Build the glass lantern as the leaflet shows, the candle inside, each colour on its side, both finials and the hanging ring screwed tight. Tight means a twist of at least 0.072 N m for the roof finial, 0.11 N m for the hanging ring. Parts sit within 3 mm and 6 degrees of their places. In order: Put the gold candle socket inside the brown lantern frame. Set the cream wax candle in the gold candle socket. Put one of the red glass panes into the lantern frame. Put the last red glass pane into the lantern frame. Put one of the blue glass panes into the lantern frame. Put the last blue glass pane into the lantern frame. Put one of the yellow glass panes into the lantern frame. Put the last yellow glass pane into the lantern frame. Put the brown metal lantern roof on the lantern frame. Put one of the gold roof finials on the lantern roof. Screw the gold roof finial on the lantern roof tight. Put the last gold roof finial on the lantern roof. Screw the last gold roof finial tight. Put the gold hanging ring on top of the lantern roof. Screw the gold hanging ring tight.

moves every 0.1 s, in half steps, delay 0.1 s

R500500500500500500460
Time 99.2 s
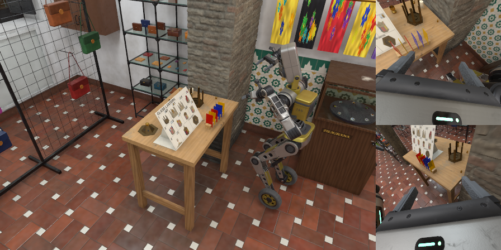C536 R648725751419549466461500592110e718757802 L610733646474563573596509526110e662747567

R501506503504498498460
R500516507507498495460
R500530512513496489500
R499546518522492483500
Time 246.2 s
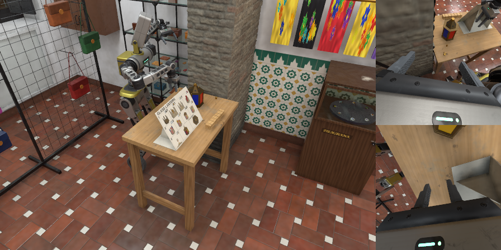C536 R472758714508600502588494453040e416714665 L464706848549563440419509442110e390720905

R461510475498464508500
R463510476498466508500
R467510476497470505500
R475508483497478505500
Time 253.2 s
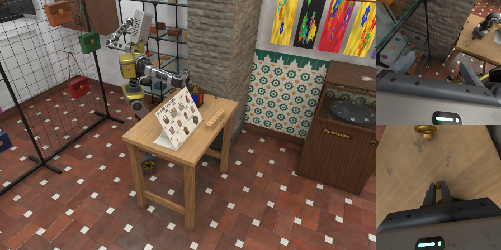C536 R497797770501600500586499551014e481730700 L407706883576563485474509404110e314720880

R507410495499494502500
R517408491500494500500
R534416485500494500500
R553428476500494500500
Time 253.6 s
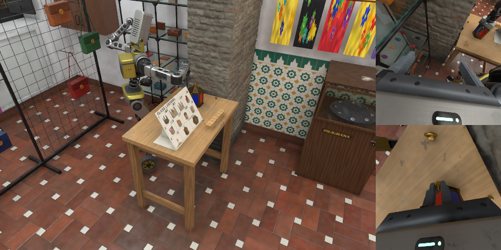C536 R499776769501600500583499556014e481722699 L407706883576563485474509404110e314720880

R569438468500494500500
R578446464500492500500
R576452465498492499500
R566462469498494499500
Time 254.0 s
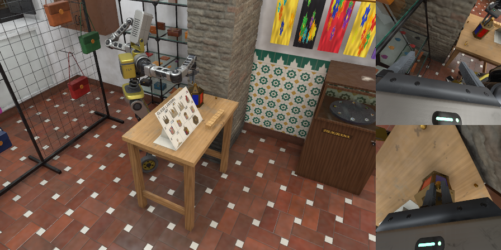C536 R515762762500600501580500560014e481718699 L407706883576563485474509404110e314720880

R550480478
R534498485499496497500
R517514491e500498500
R505526499500498500500e498502496
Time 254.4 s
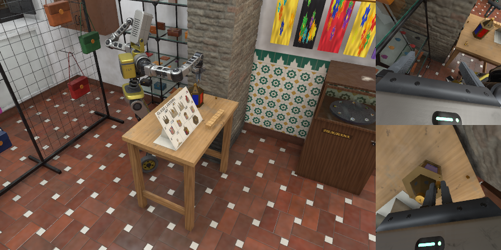C536 R524759758500600500578500563014e482717701 L407706883576563485474509404110e314720880

R500528500
R500526500
R500520500
R500516500
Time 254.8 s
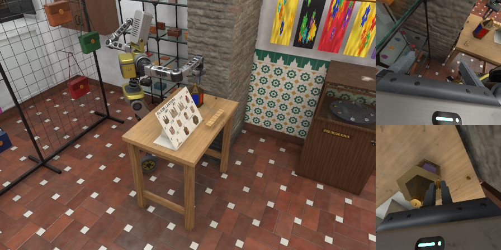C536 R525765757500600500577500563014e481718700 L407706883576563485474509404110e314720880

hold
R500502500
hold
hold
hold
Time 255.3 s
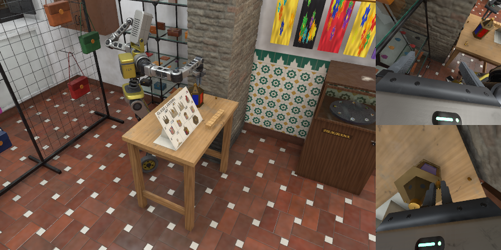C536 R525766757500600500577500563014e481719700 L407706883576563485474509404110e314720880

R500502500
R499504502
R499506502
R498506503
R498508503
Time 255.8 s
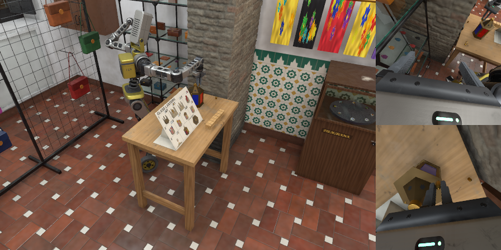C536 R525767758500600500577500563014e481719700 L407706883576563485474509404110e314720880

R499510502
R500510500
R500508500
R500508500
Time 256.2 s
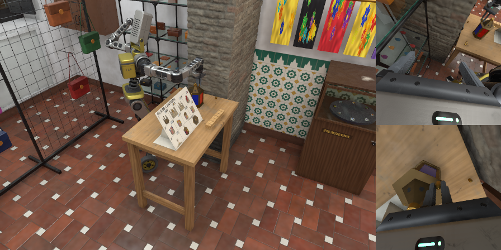C536 R525769758500600500577500563014e482720700 L407706883576563485474509404110e314720880

R500508500
hold
R499504502
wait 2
R499504502500546500500
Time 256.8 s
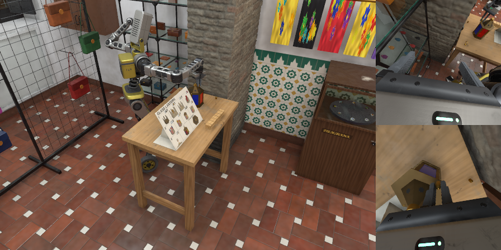C536 R525770758500600500577500563014e481720700 L407706883576563485474509404110e314720880

R499504502500592500500
R499504502502608501500
R499504502502610501500
R499504502500610500500e501498498
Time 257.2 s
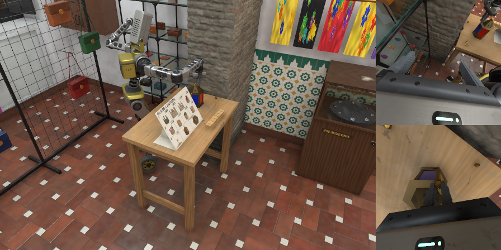C536 R525770758500600500600500504014e481721700 L407706883576563485474509404110e314720880

R499504502500610500500
R499504502502610501500
R499504502502612501500
R499504502500612500500
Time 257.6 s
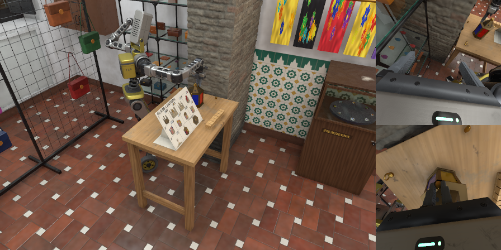C536 R525770758500600500570500428014e481721700 L407706883576563485474509404110e314720880

R499504502500610500500e501498498
R499504502502610501500
R499504502502610501500
R499504502502610501500
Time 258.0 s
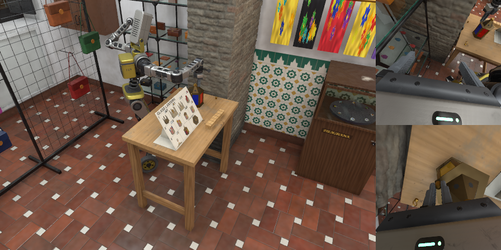C536 R525770758500600500494500400014e481721700 L407706883576563485474509404110e314720880

R499504502502610501500
R500504500502610501500e501498498
R500504500502610501500
R500504500500612500500
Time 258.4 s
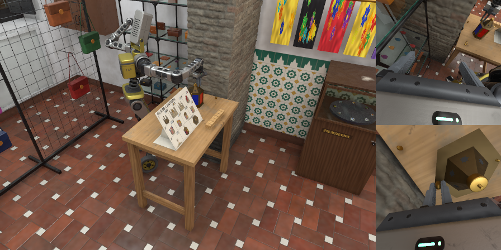C536 R525770758500600500422500437014e481720700 L407706883576563485474509404110e314720880

R500504500500612500500
R500504500502610501500
R500504500502602501500e501498498
R500504500500564500500
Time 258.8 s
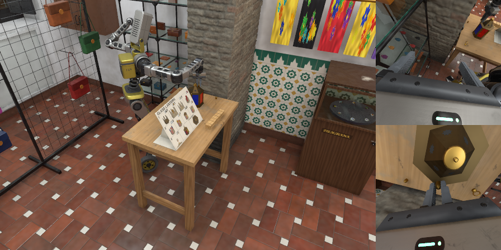C536 R525770758500600500400500506014e481721700 L407706883576563485474509404110e314720880

R500504500500524500500
hold
hold
R500500500
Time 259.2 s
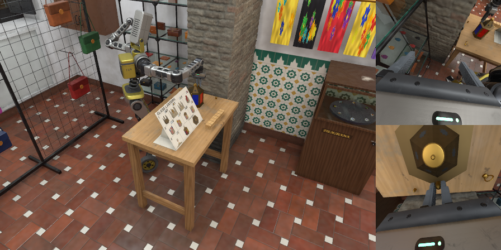C536 R525770758500600500406500534014e481720700 L407706883576563485474509404110e314720880

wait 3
R500500500500500500515
R500500500500500500506
hold
hold
R500500500500496500500
